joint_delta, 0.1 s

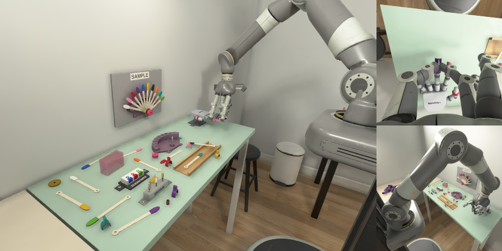R joints 26 40 17 97 -25 61 -123, 590 -106 93, -11 10 -99, -17 98 11, 0, tips 0 -12 175, 30 98 176, 0 7 177, -30 98 176. Torso joints 757. Camera 63 788 423, 61 -70 -37, -74 -67 6

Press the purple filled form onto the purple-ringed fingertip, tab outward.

R499505499498500496502500t500514493i500500500m500476488r500500500
